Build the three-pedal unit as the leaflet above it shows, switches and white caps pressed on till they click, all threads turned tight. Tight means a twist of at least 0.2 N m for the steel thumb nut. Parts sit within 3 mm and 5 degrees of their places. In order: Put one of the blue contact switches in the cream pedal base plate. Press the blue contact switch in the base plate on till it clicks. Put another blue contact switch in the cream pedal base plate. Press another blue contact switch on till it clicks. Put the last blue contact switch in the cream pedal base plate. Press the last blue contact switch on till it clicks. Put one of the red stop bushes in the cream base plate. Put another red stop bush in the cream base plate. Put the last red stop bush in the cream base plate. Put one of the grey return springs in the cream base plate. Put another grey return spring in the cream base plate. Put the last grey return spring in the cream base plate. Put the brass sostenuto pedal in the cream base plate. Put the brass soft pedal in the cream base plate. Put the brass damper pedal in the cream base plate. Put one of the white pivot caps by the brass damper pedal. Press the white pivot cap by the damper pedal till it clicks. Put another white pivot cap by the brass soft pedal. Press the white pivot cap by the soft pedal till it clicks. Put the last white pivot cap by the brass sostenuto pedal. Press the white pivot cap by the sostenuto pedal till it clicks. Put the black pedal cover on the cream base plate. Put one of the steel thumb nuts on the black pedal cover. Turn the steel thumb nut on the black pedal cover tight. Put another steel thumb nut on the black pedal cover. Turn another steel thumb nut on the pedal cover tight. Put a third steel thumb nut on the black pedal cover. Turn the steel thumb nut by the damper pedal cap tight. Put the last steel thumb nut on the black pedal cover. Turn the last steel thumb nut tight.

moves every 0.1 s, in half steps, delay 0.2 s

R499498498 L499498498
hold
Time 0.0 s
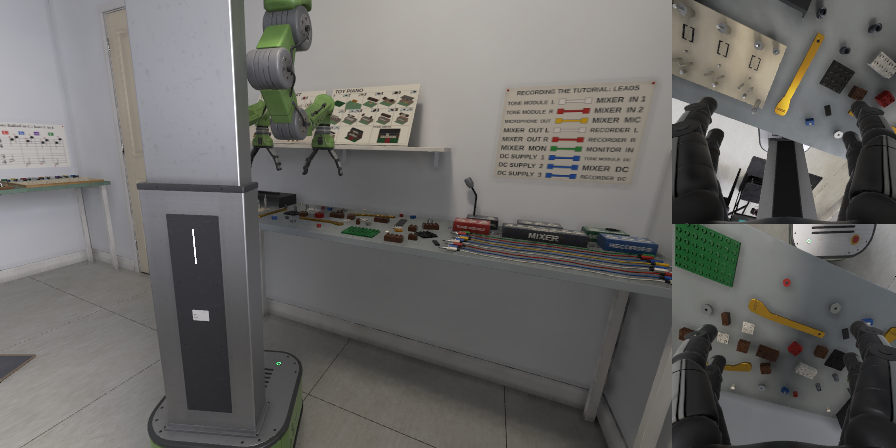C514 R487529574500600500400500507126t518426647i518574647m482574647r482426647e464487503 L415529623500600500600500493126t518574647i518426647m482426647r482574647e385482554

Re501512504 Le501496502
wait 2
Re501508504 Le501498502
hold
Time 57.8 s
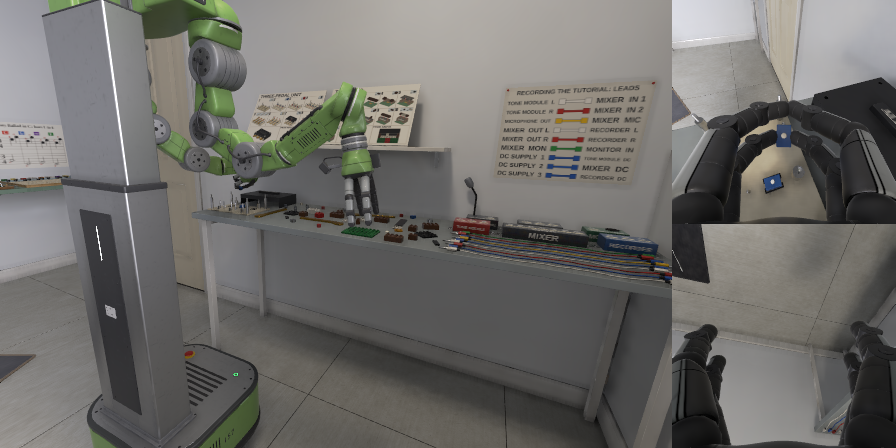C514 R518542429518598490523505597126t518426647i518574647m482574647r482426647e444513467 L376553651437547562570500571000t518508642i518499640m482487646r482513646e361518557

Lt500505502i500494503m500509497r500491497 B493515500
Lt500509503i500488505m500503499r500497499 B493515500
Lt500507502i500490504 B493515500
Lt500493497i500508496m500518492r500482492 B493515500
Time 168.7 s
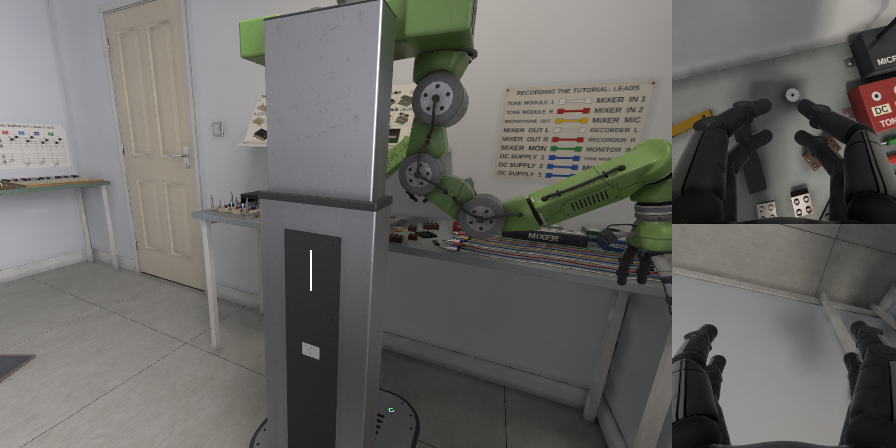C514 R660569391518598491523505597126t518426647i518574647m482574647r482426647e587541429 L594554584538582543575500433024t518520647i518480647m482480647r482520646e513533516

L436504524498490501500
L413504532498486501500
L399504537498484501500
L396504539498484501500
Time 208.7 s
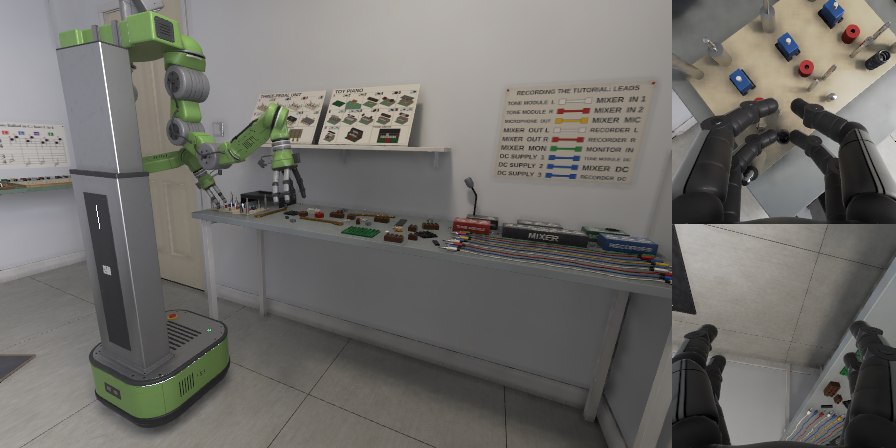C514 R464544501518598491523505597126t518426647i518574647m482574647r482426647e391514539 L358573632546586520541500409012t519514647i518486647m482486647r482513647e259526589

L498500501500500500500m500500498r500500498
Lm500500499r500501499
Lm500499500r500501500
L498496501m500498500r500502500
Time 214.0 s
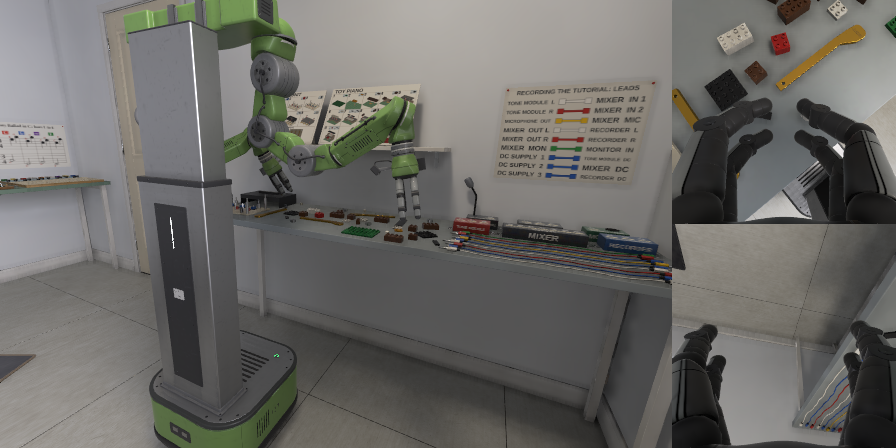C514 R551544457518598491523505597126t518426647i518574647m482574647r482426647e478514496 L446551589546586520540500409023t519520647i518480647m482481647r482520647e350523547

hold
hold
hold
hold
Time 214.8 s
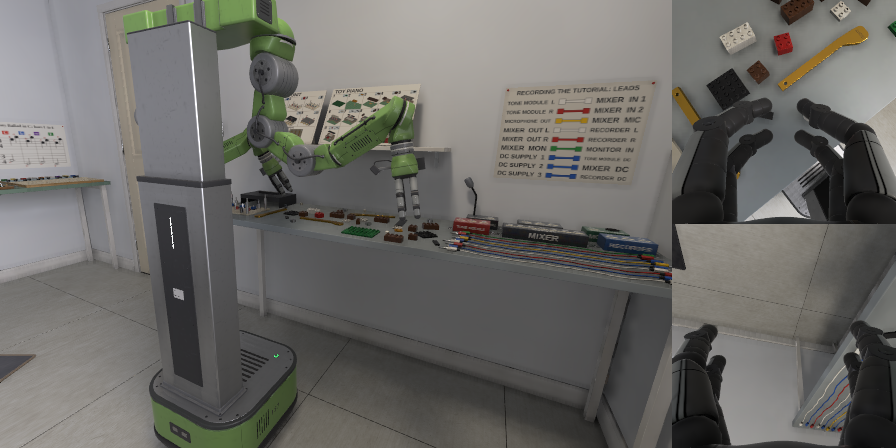C514 R551544457518598491523505597126t518426647i518574647m482574647r482426647e478514496 L446551590545586522543500410024t519520647i518480647m482480647r482520647e351523547

L492506559504452495500
L490510570505440494500
L488510578508434494500
L487510581509430496500
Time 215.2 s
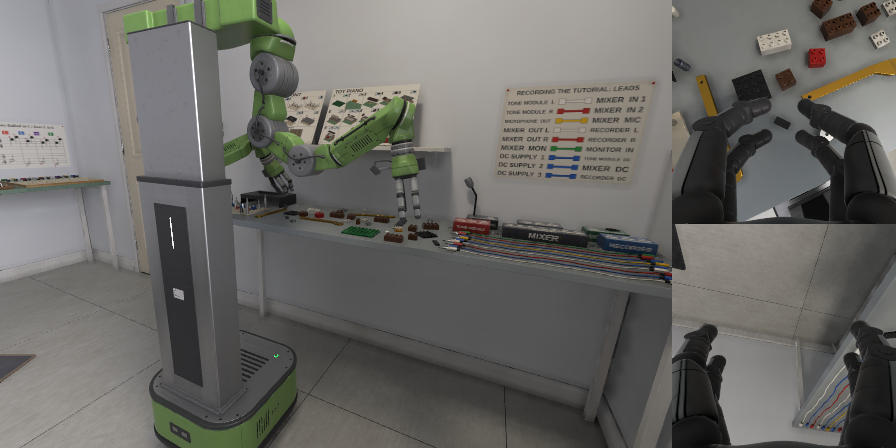C514 R552544457518598491523505597126t518426647i518574647m482574647r482426647e478514496 L445553600540585536567500426025t519521647i518480647m482480647r482521647e352524548

L487512581509430496500
L489510580509430496500
L489510580511430498500
L489510580510428500500
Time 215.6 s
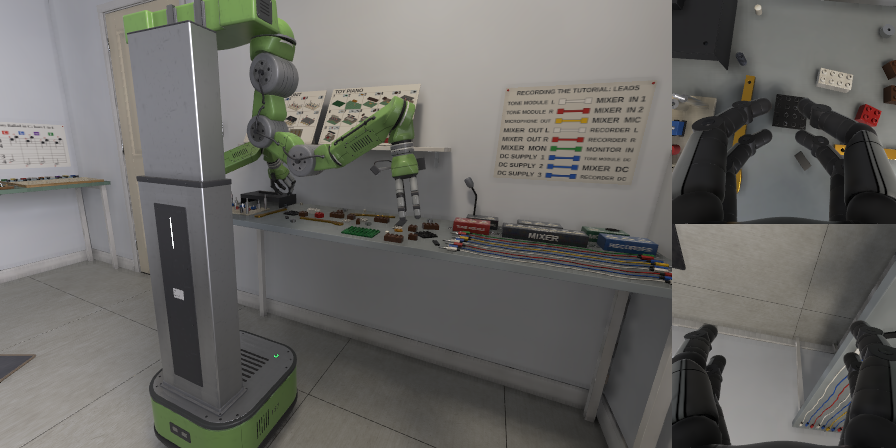C514 R552544457518598491523505597126t518426647i518574647m482574647r482426647e478514496 L442555618519581556595500468025t519521647i518479647m482480647r482521647e361526552

L489510580510428500500
L492510581511430502500
L493510579509430503500
L492510578511430505500
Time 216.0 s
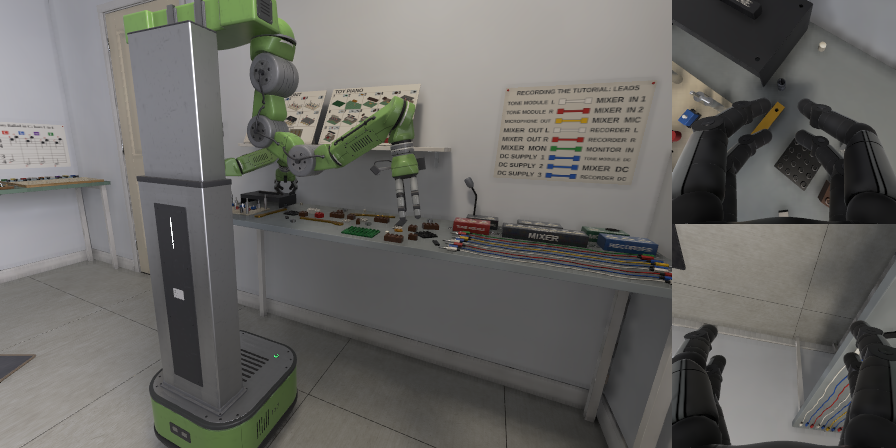C514 R552544457518598491523505597126t518426647i518574647m482574647r482426647e478514496 L439558636488577563598500520025t519521647i518479647m482480647r482521647e378525560

L493510568517438510500
L497512556520448515500
L498516543515462512500
L496520529505474504500
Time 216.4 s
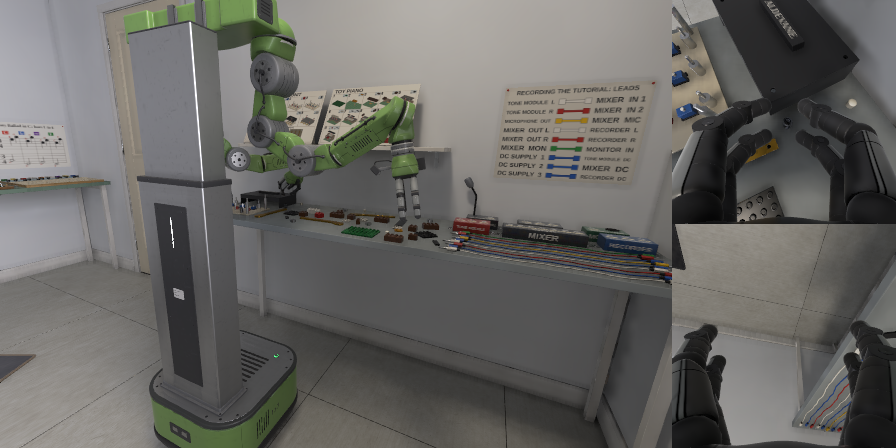C514 R552544457518598490523505597126t518426647i518574647m482574647r482426647e478514496 L437560651454569556578501563025t519521647i518480647m482480647r482521647e398518574

L495522513497486495500
L496520505493496490500
L496516501493500490500
L496508501493502490500
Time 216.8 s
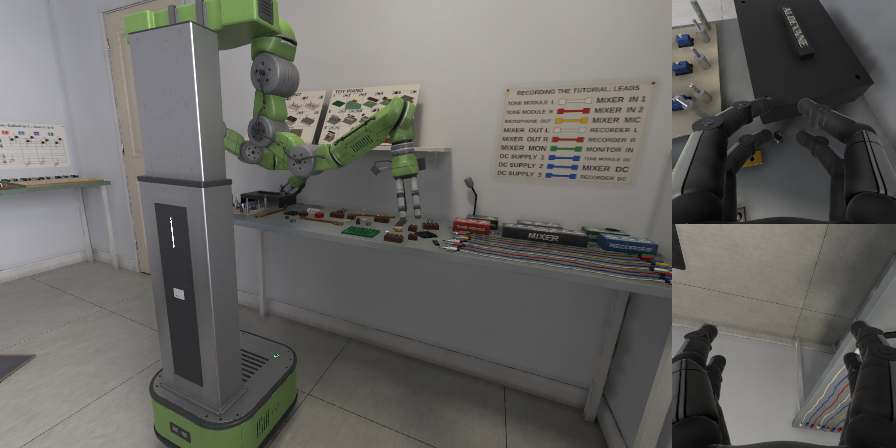C514 R552544457518598490523505597126t518426647i518574647m482574647r482426647e478514496 L437565657443566549566500576025t519521647i518480647m482480647r482521647e409511583

L497502499
hold
hold
hold
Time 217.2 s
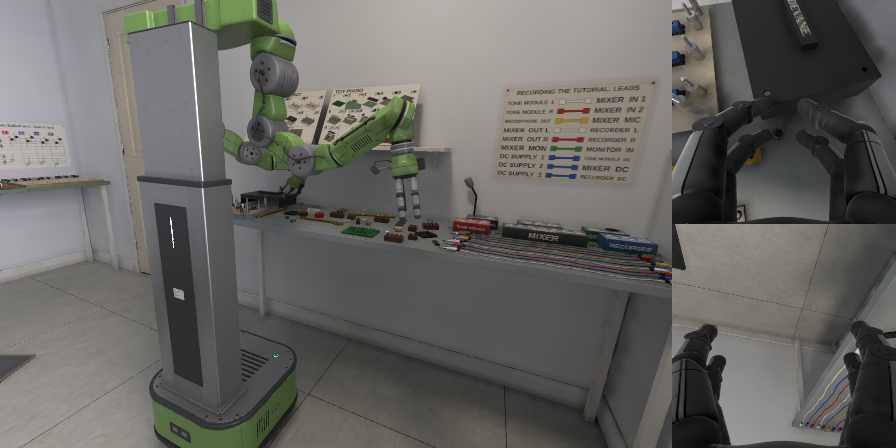C514 R552544457518598490523505597126t518426647i518574647m482574647r482426647e478514496 L437567657447571547566500575025t519521647i518480647m482480647r482521647e407512584

hold
hold
hold
L496498498
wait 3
B501496500
B506486500
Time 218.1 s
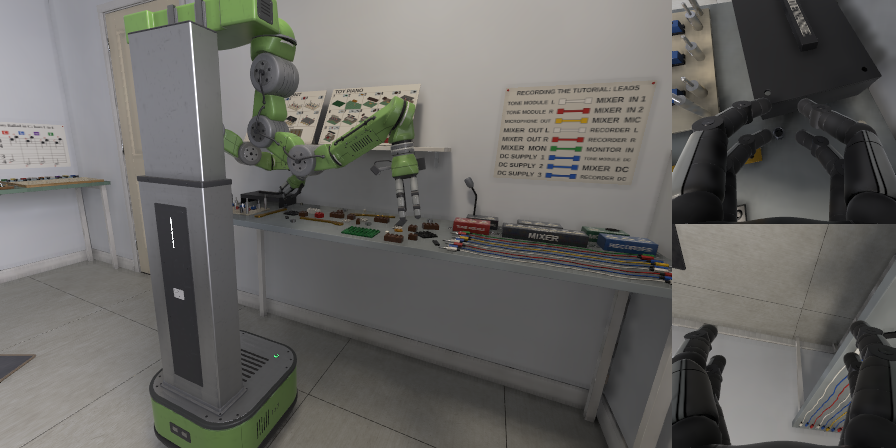C514 R552544457518598490523505597126t518426647i518574647m482574647r482426647e478514496 L437567657447571547566500575025t519521647i518480647m482480647r482521647e407512583

B511473500
B515462500
B517457500
B517459500
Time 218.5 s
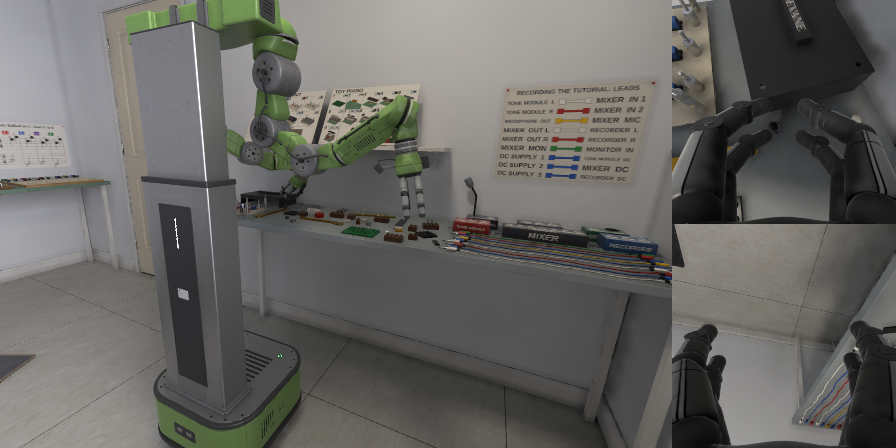C514 R556543457519598490523505597126t518426647i518574647m482574647r482426647e484514495 L441566656448571547566499575025t519521647i518480647m482480647r482521647e413512583

B514467500
B508480500
hold
hold
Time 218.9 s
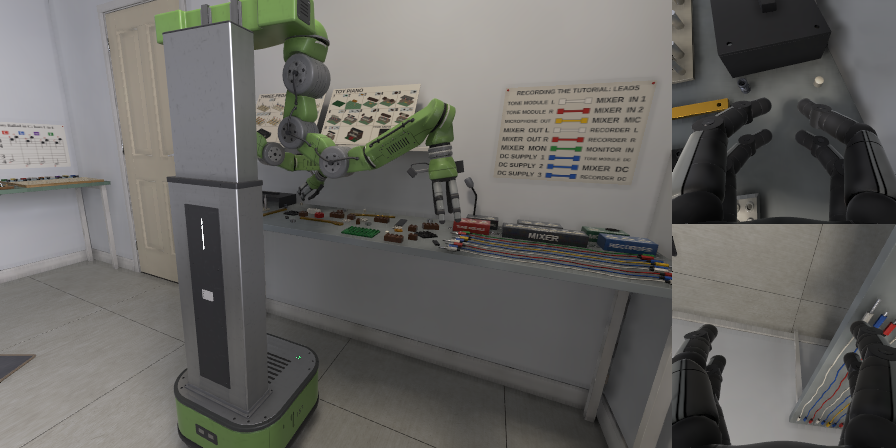C514 R578546455517598491523505597126t518426647i518574647m482574647r482426647e502514494 L463567655447570547566500575025t519521647i518480647m482480647r482521647e431512582

hold
hold
hold
hold
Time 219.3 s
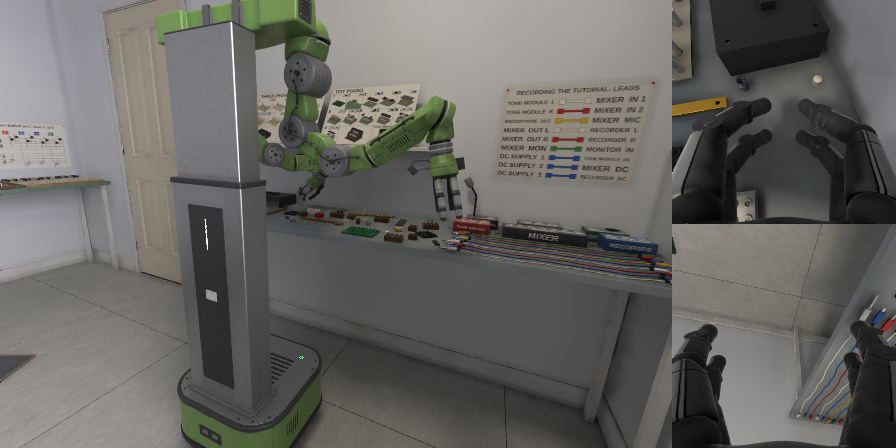C514 R576543455519598490523505597126t518426647i518574647m482574647r482426647e503514494 L461567655447571547566499575025t519521647i518480647m482480647r482521647e432513582

hold
hold
hold
hold
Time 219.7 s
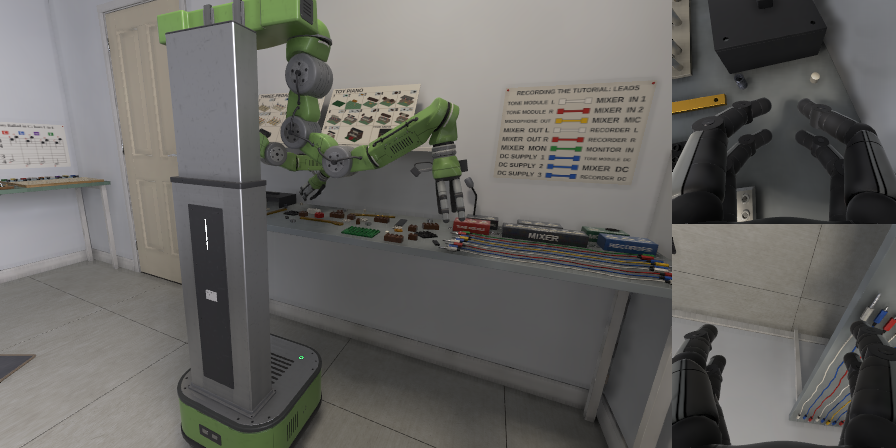C514 R579545455518598491523505597126t518426647i518574647m482574647r482426647e504514494 L463567655447570547566500575025t519521647i518480647m482480647r482521647e433512582

L492498498501498502500
L484494498503496505500
L466490499504492507500
L450488500505486504500
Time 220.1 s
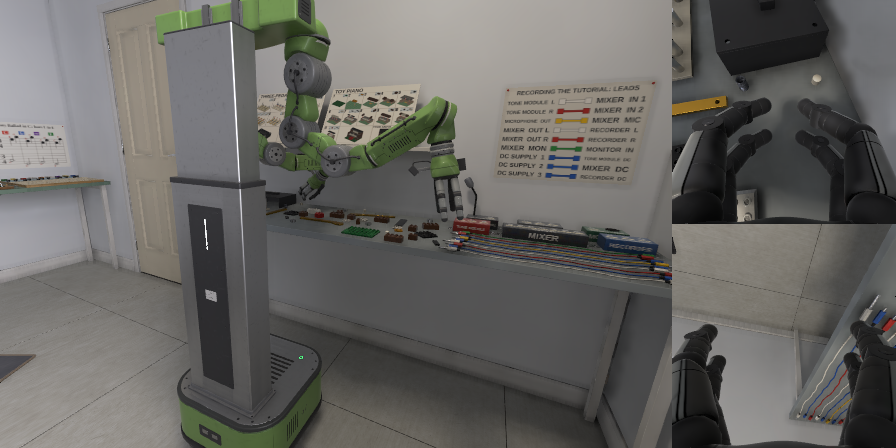C514 R577544455518598490523505597126t518426647i518574647m482574647r482426647e504514494 L462567655447570547566500575025t519521647i518480647m482480647r482521647e433512582

L438486501506484505500
L435486501507484510500
L433486502505482511500
L435488501504482509500
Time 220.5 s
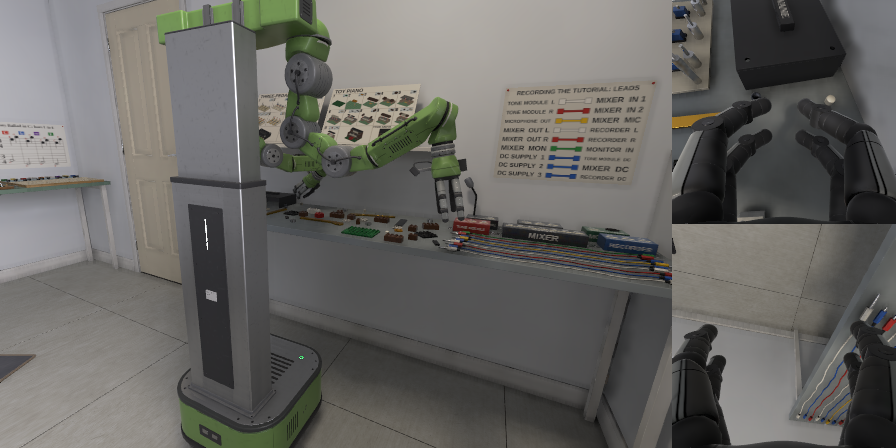C514 R578544455518598491523505597126t518426647i518574647m482574647r482426647e504514494 L453564655440567545559499580025t519521647i518480647m482480647r482521647e429514581

L435490501502482506500
L441496502502484503500
L460508501500490500500
L480520499
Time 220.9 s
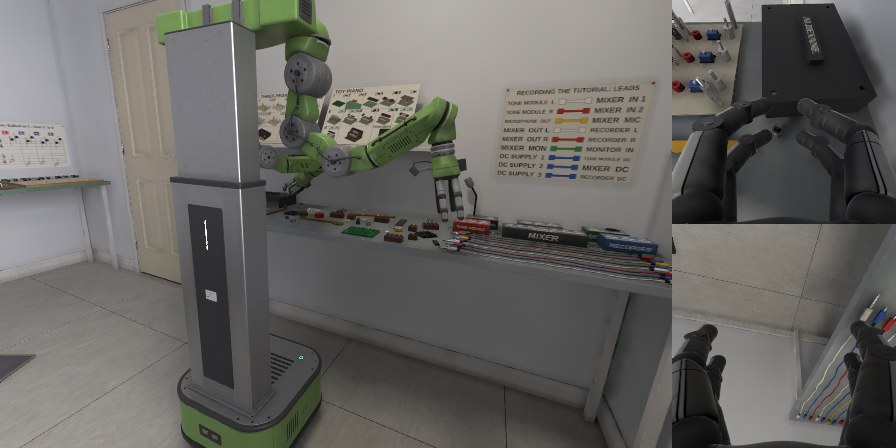C514 R578544455518598490523505597126t518426647i518574647m482574647r482426647e504514494 L439562656431561538549500587025t519521647i518480647m482480647r482521647e424516581

L493522500500498500500
L499518498
L500508500
hold
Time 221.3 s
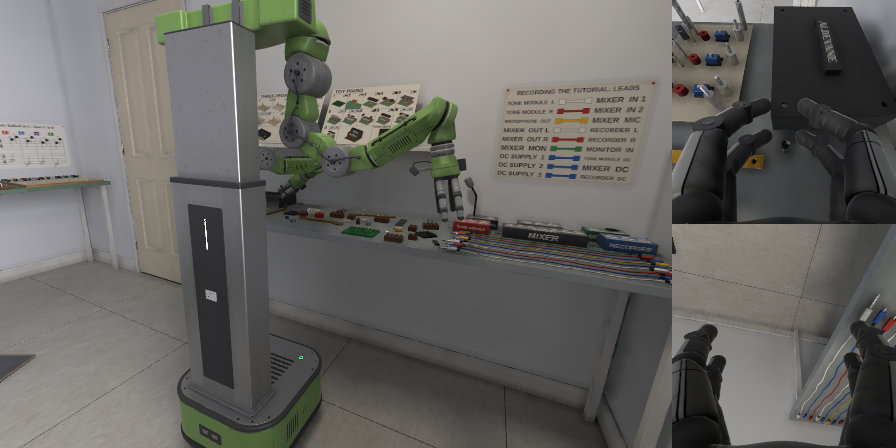C514 R578544455518598490523505597126t518426647i518574647m482574647r482426647e504514494 L433565656429561535544500590025t519521647i518480647m482480647r482521647e422517582

hold
hold
L497508499
L498520501499500498500
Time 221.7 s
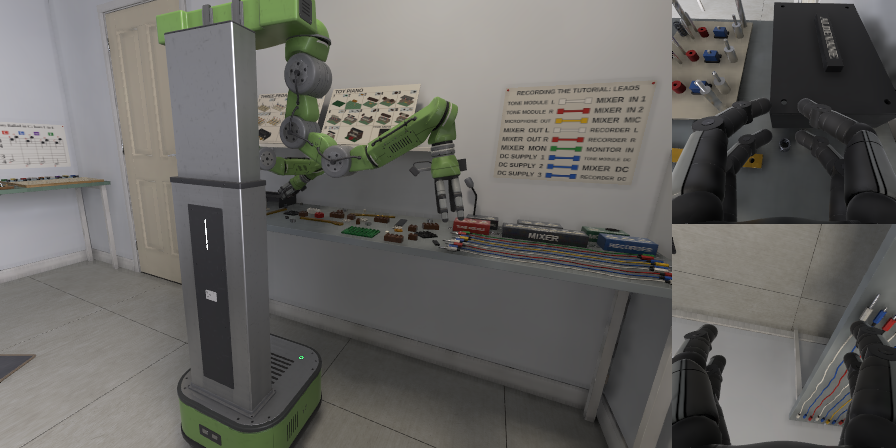C514 R578544455518598490523505597126t518426647i518574647m482574647r482426647e504514494 L433566656429561535544500590025t519521647i518480647m482480647r482521647e422517582

L501532502
L501536502
L498530501
L497520499
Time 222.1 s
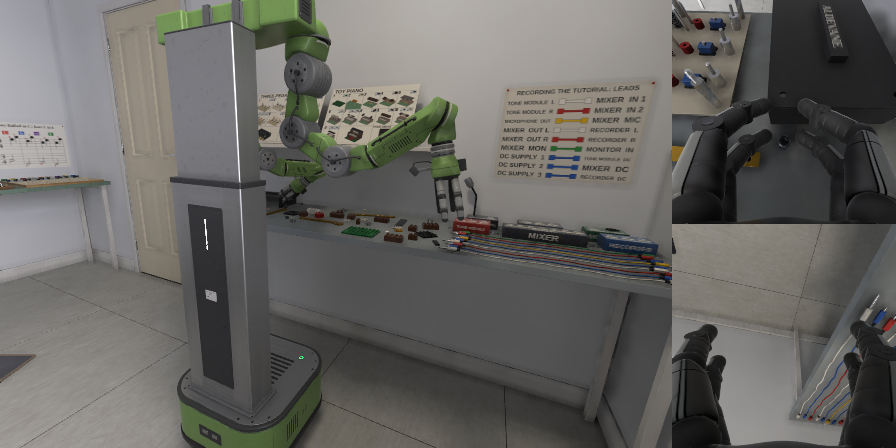C514 R578544455518598490523505597126t518426647i518574647m482574647r482426647e504514494 L434571656429562534544500590025t519521647i518480647m482480647r482521647e423517583

L496510498
hold
hold
hold
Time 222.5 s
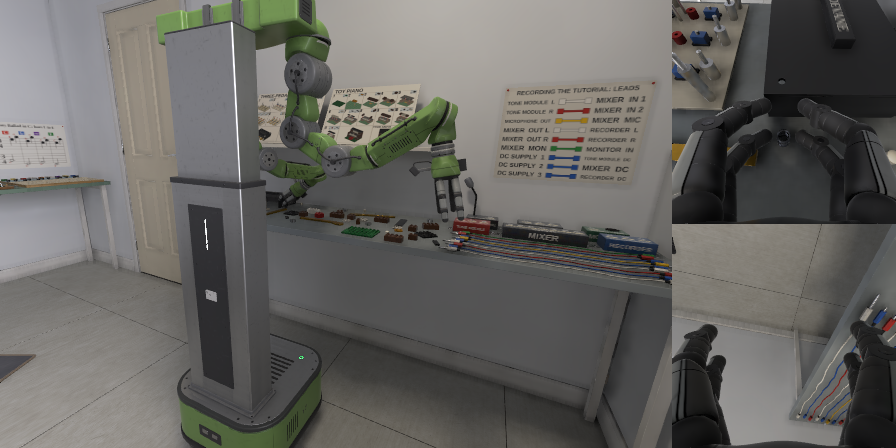C514 R578544455518598490523505597126t518426647i518574647m482574647r482426647e504514494 L434575657429562535544500590025t519521647i518480646m482480647r482521647e423518583

Lt500496500i500502500m500503500r500497500
Lt500494500i500505500m500505500r500495500
Lt500494500m500505500r500495500
Li500505500m500505500r500495500
Lt500496499i500504499m500505499r500495499
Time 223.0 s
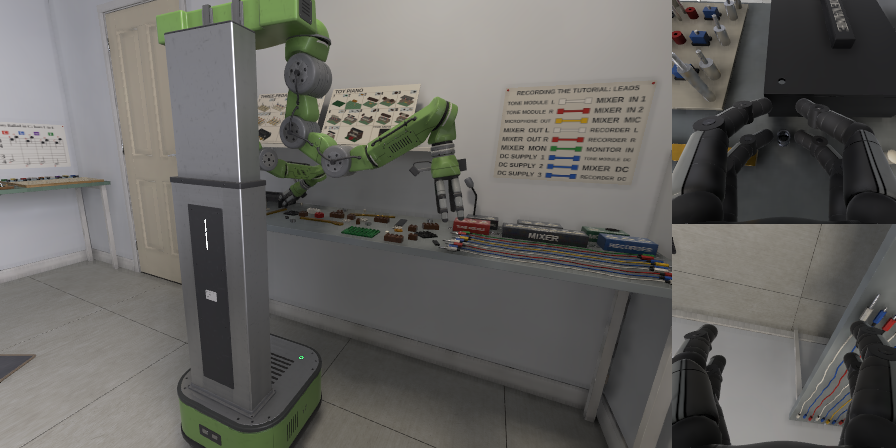C514 R578544455518598490523505597126t518426647i518574647m482574647r482426647e504514494 L434575657430562535544500590020t519517647i518481647m482482647r482519647e423518583

Lt500492497i500510496m500511496r500489496
L497498499t499500500i500501500m500502500r500498500
L497490499t500502501m500501500
L499478498
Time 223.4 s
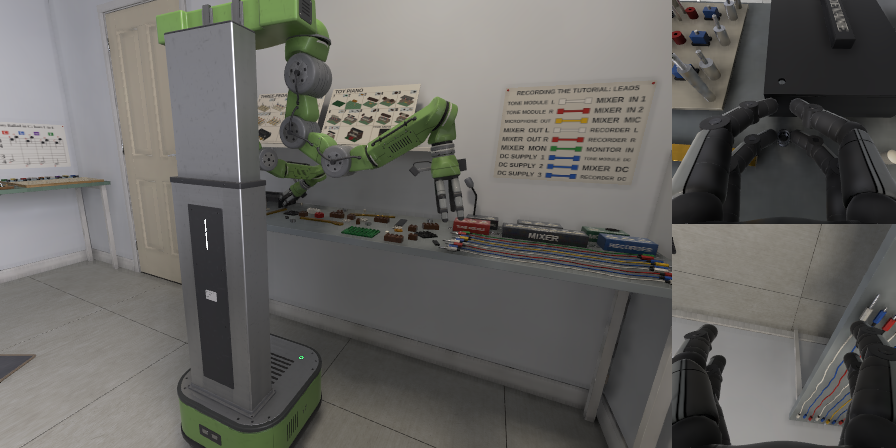C514 R578544455518598490523505597126t518426647i518574647m482574647r482426647e504514494 L434575657430562535544500590007t519511646i518488645m482486647r482514647e423518583

L499466498r500497499
L497458499t500501500m500502499
L497460499
L497472499m500503499r500497499
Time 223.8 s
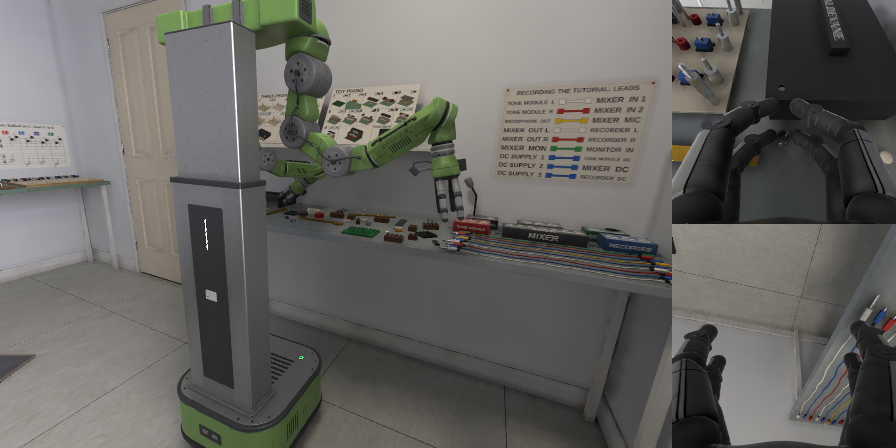C514 R578544455518598490523505597126t518426647i518574647m482574647r482426647e504514494 L434571656430562535544500590010t519513647i518487646m482485647r482515647e423518583

L497486499
Lr500496499
hold
L497498499m500504499
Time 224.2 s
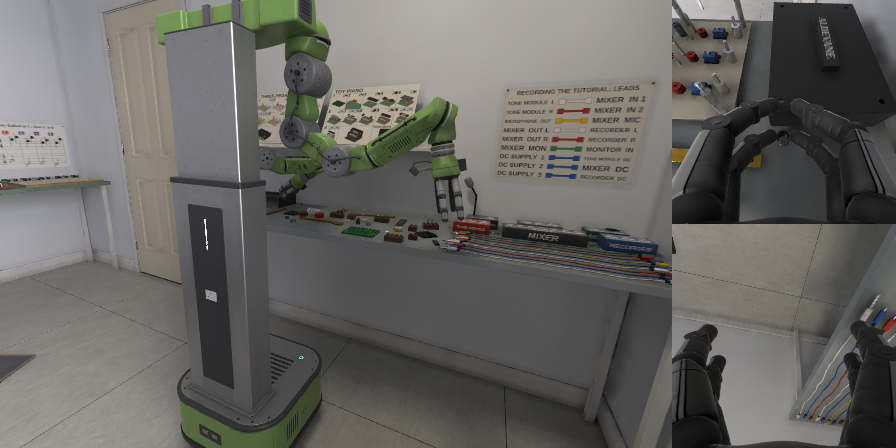C514 R578544455518598490523505597126t518426647i518574647m482574647r482426647e504514494 L434565657430562535544500590011t519514647i518487646m482485647r482515647e422517582

L497496499
L499490498501500502500
L499480498503500505500r500496498
L501462497507500514500r500495498
L502444496511500524500m500505498
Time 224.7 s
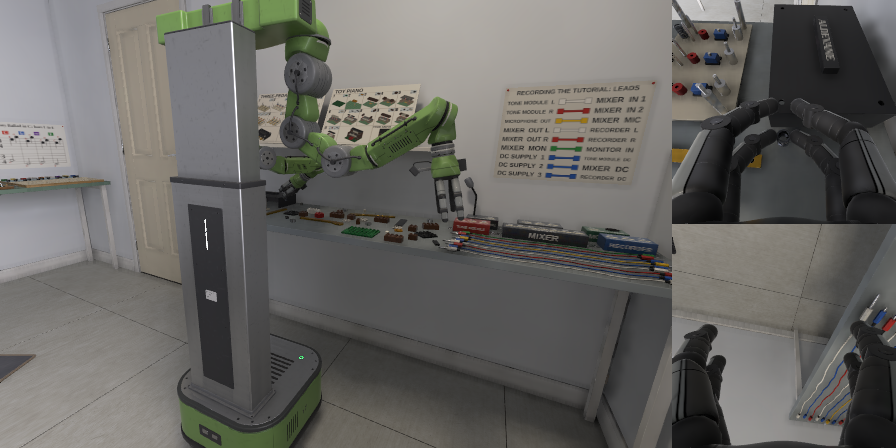C514 R578544455518598490523505597126t518426647i518574647m482574647r482426647e504514494 L434564657429562535544500590011t519514647i518487646m482485647r482514647e422516582

L504438495514500527500
L505440497514500527500
L502456499509500520500m500505498
L499474498506500513500
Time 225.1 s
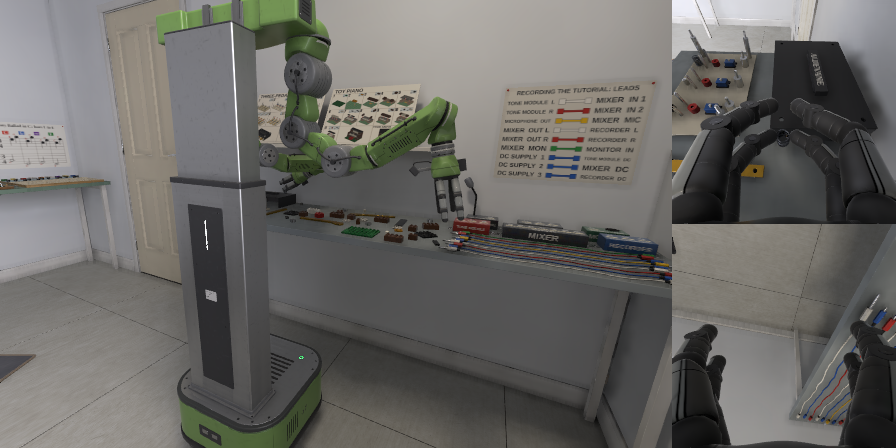C514 R578544455518598490523505597126t518426647i518574647m482574647r482426647e504514494 L435553656422548539545499589011t518514647i518487646m482486647r482514647e425513582

hold
L497496499m500506498r500495498
hold
hold
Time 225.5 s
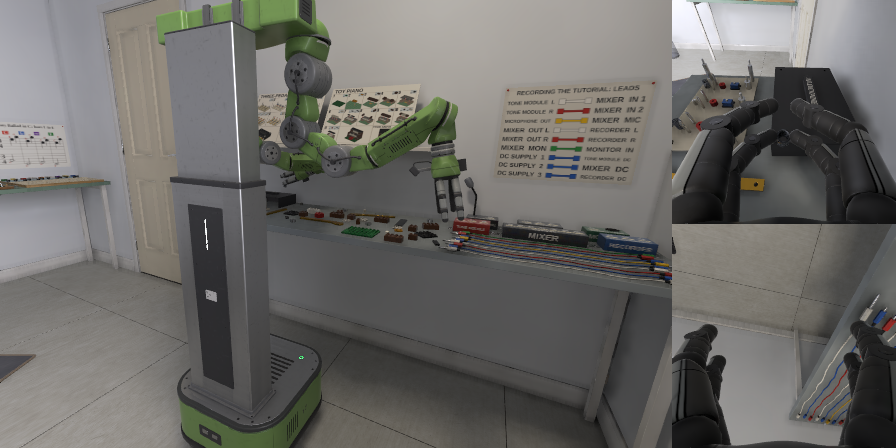C514 R578544455518598490523505597126t518426647i518574647m482574647r482426647e504514494 L435546656417537542545499589011t518514647i518487646m482486647r482514647e427511582

hold
Lr500494498 B495505500
B486513500
B475523500
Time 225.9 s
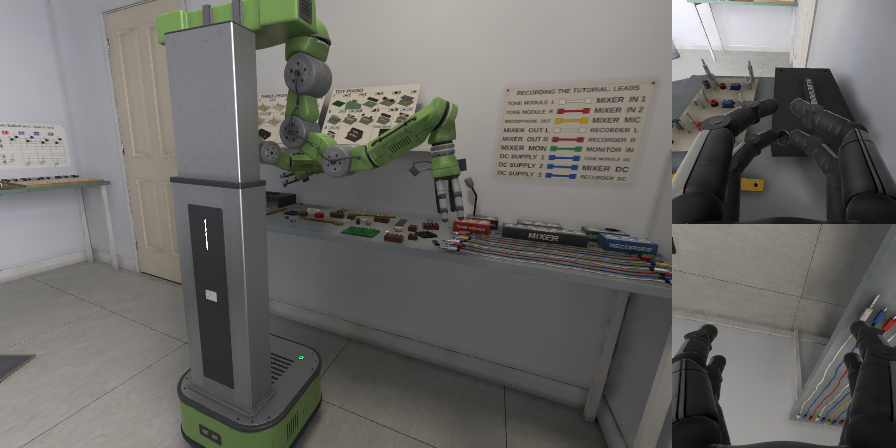C514 R578544455518598490523505597126t518426647i518574647m482574647r482426647e504514494 L435546656417537542545499589011t518514647i518487646m482486647r482514647e427511582

Lm500507498 B466531500
B460538500
B456541500
B454543500
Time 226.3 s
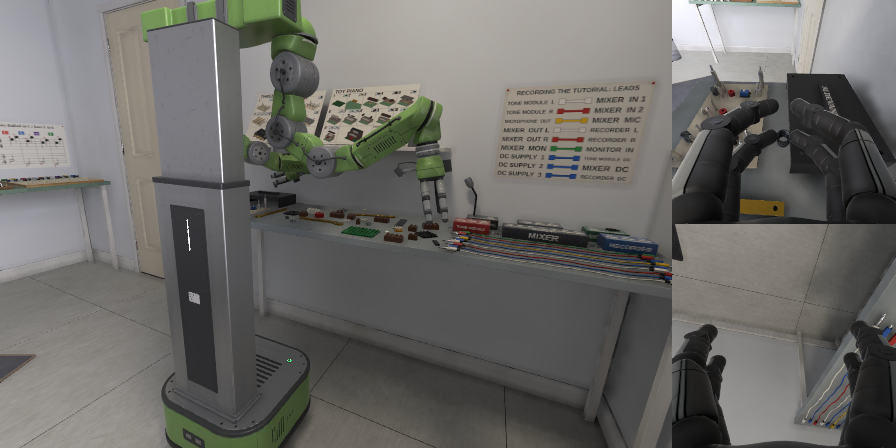C514 R563544450518598490523505597126t518426647i518574647m482574647r482426647e492514489 L421547650417537542545500589011t518514647i518487646m482486647r482514647e415511577

B456541500
Lr500493498 B461537500
B467531501
B475523501
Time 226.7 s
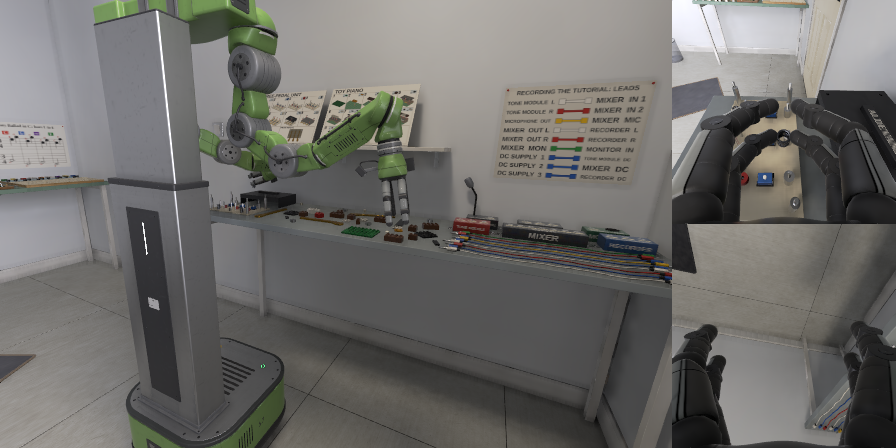C514 R538544440518598491523505597126t518426647i518574647m482574647r482426647e468514480 L395546641417538542545499589011t518514647i518487646m482486647r482514647e391511568

L503500501 B484514500
hold
Lm500507498
hold
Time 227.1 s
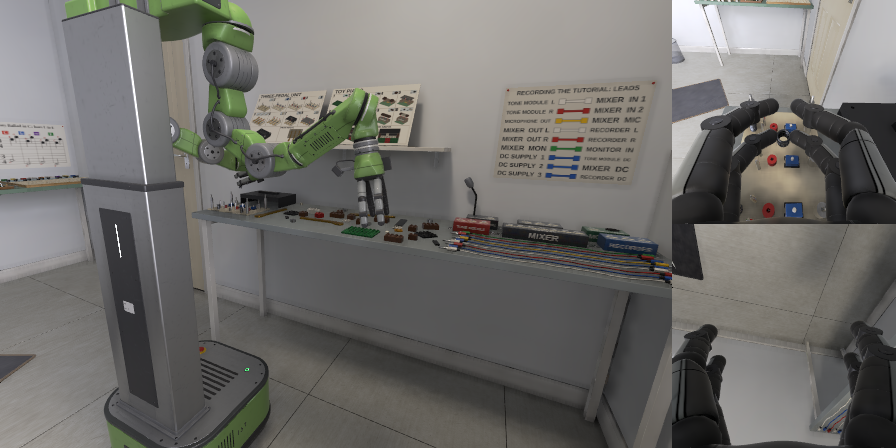C514 R526543435519598491523505597126t518426647i518574647m482574647r482426647e453514474 L383546635417538542545499589011t518514647i518487646m482486647r482514647e377511562

hold
Lm500508497r500492497
hold
hold
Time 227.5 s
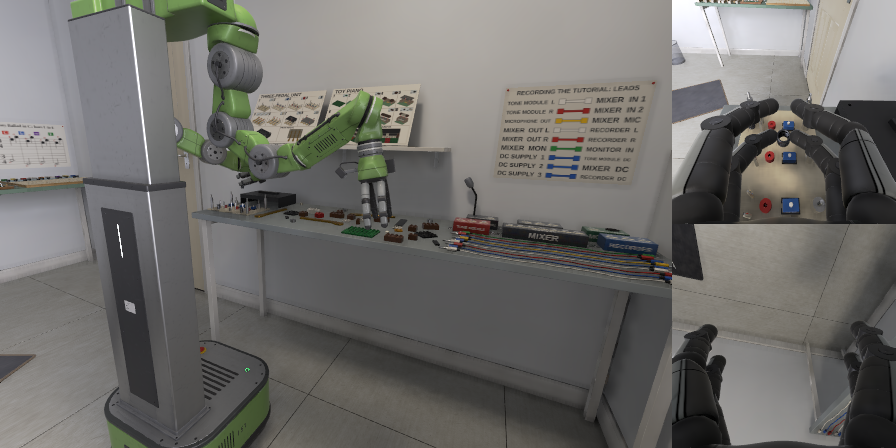C514 R528545436518598490523505597126t518426647i518574647m482574647r482426647e453514474 L385547636417537542545500589011t518514647i518487646m482486647r482514647e377511562

hold
hold
hold
hold
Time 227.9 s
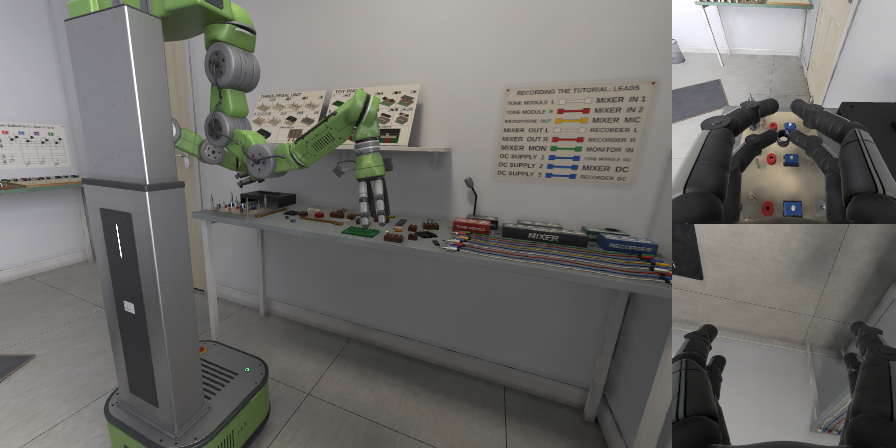C514 R527544435518598491523505597126t518426647i518574647m482574647r482426647e453514474 L384546636417537542545499589011t518514647i518487646m482486647r482514647e377511562

L492502496499504498500
L488504493498512497500
L485508488497522495500r500491497
L483512485497530492500
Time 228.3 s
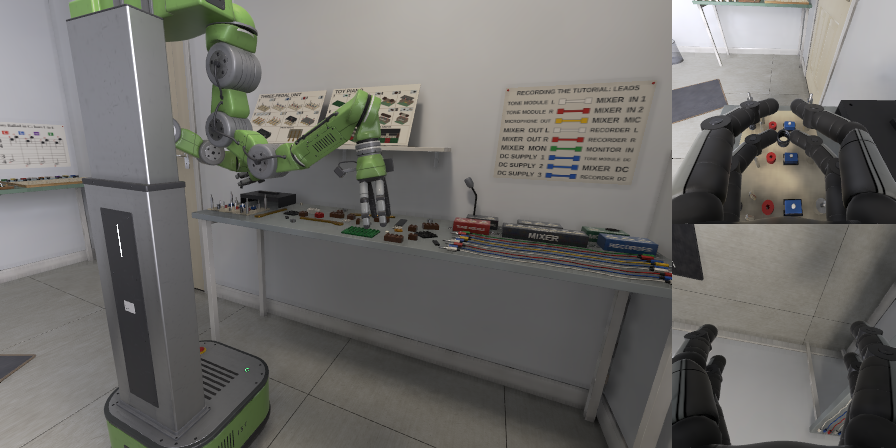C514 R527544436518598490523505597126t518426647i518574647m482574647r482426647e453514474 L384547636418538543547500588011t518514647i518487646m482486647r482514647e376512561

L480516482496534493500
L480516482496536493500
L482516484494538492500
L480518485493538493500
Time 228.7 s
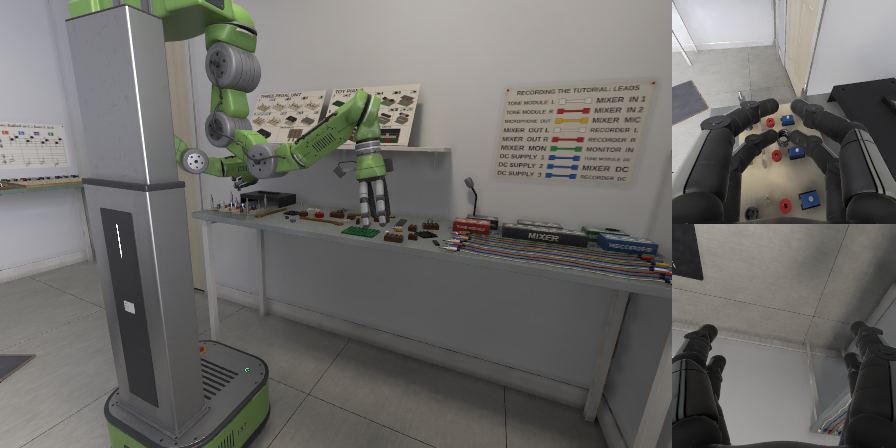C514 R527544435518598491523505597126t518426647i518574647m482574647r482426647e453514474 L381550633432544559565500576011t518514647i518487646m482486647r482514647e364520551

L477518484492538496500
L479518483492538496500m500508496
L480518485491536494500
L480518485492536496500
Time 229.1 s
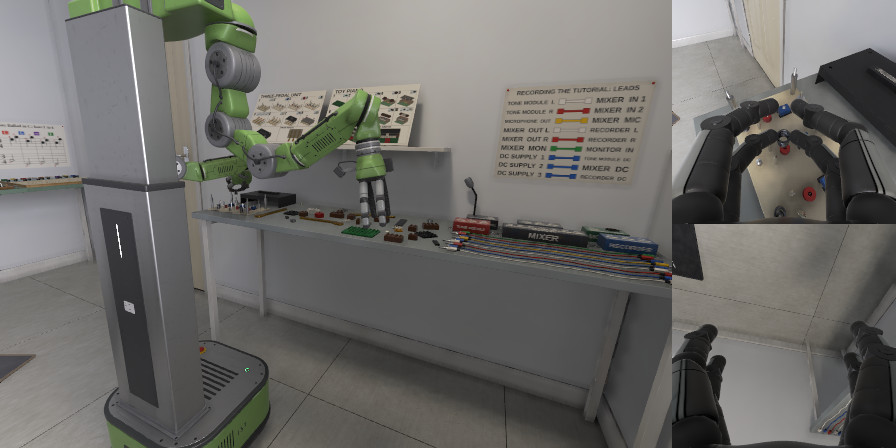C514 R527544436518598491523505597126t518426647i518574647m482574647r482426647e453514474 L378554630453550572584500554011t518514647i518487646m482486647r482514647e348525539

L480518485492538496500m500508497
L481520486491538497500
L481520486491538497500r500490496
L483524485492536498500m500508498
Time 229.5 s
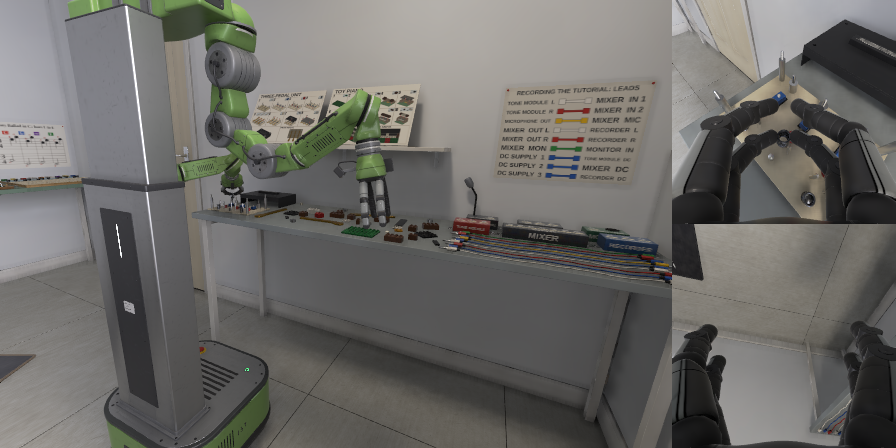C514 R527544435518598491523505597126t518426647i518574647m482574647r482426647e453514474 L375558627476557579596500529011t518514647i518487646m482487646r482514647e334526527

L488528489494524499500
L492532496497514499500m500508498
L497528499
L498522501
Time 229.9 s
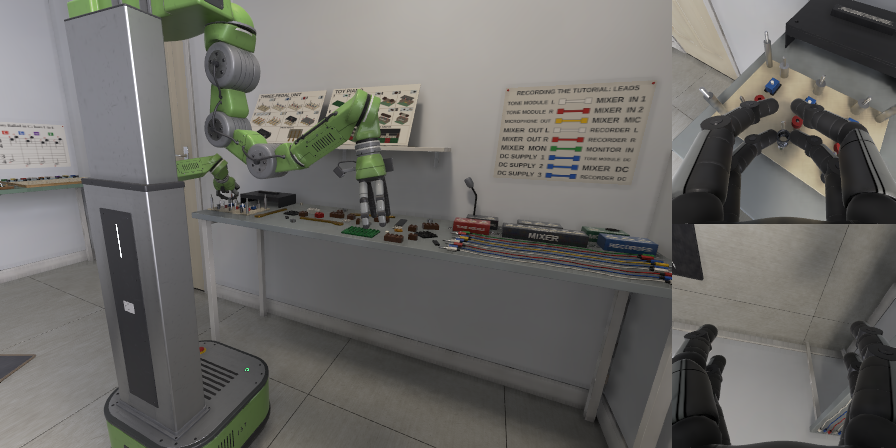C514 R527544435518598491523505597126t518426647i518574647m482574647r482426647e453514474 L372564625493561579600500508011t518514647i518487646m482486646r482514647e327525518

hold
L497504499
hold
L497500499
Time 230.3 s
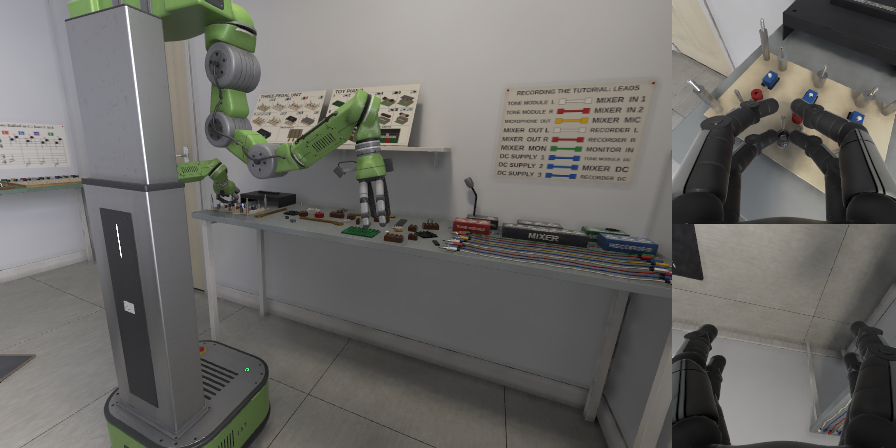C514 R527544435518598491523505597126t518426647i518574647m482574647r482426647e453514474 L372567625495561579600500507011t518514647i518487646m482486647r482514647e326525517

hold
L497500499
L496502498
L496502498
L496504498m500509497
L497506499
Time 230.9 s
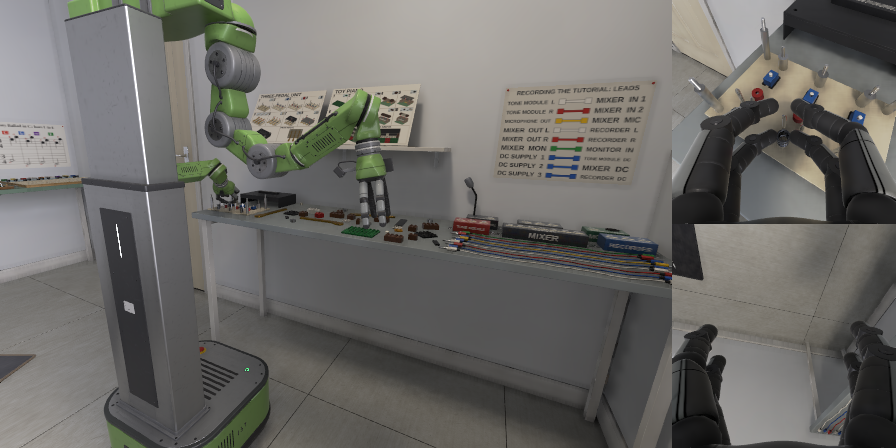C514 R527544435518598491523505597126t518426647i518574647m482574647r482426647e453514474 L372568625495561579600500507011t518514647i518487646m482486647r482514647e326525516

L498506501
L498506501
L497510499
L497512499
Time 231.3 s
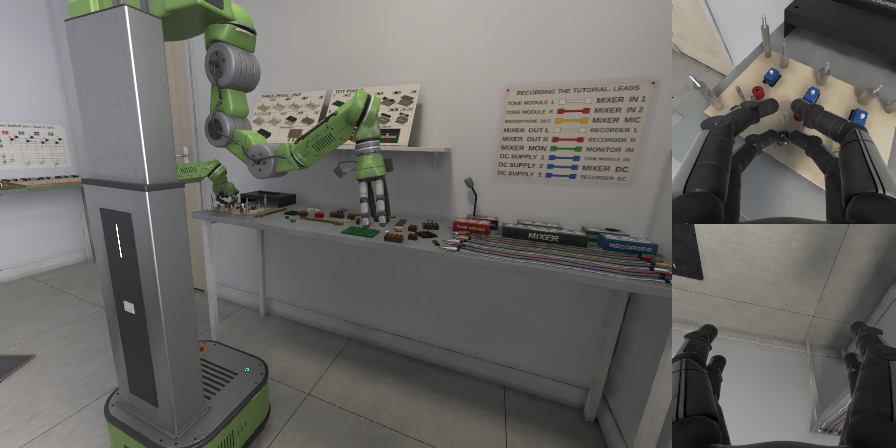C514 R527544435518598491523505597126t518426647i518574647m482574647r482426647e453514474 L372569624495561579600500507011t518514647i518487646m482486647r482514647e326525516

L500514500
L500512500
Lr500490496
L497502499
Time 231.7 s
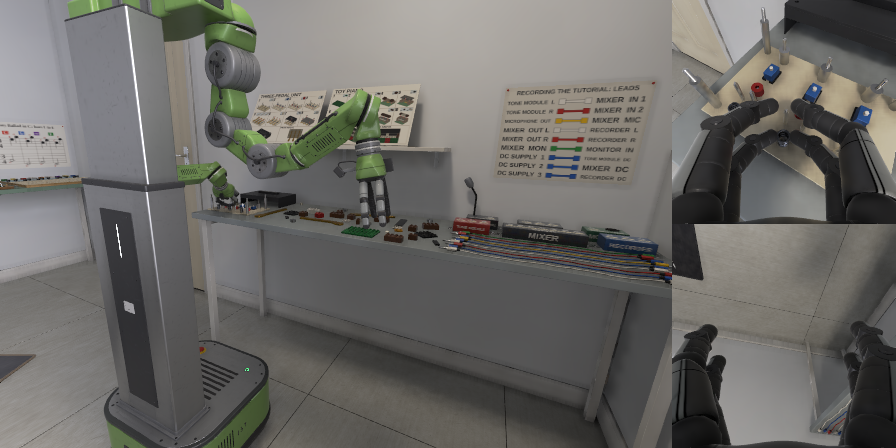C514 R527544435518598491523505597126t518426647i518574647m482574647r482426647e453514474 L372571624494561579600500507011t518514647i518487646m482486647r482514647e326526516

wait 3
L498500501
L499500503
hold
hold
